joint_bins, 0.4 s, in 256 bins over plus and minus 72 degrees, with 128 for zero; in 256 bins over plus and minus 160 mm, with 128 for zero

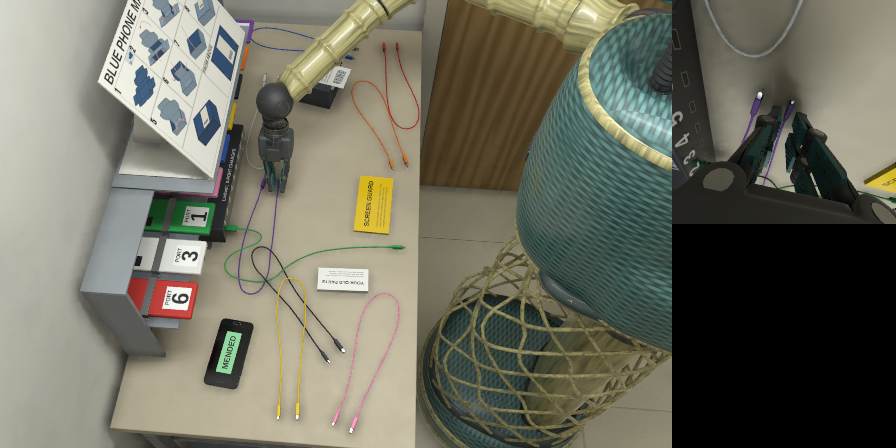R joints 82 21 72 85 99 57 -53, 751 87 36, -11 29 -95, -93 -37 0, 16. Torso joints 813. Base. Camera 181 882 1396, 24 -47 -85, -89 -45 0

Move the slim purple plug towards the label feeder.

127 128 128 127 128 127 128 37 128 128 128 128
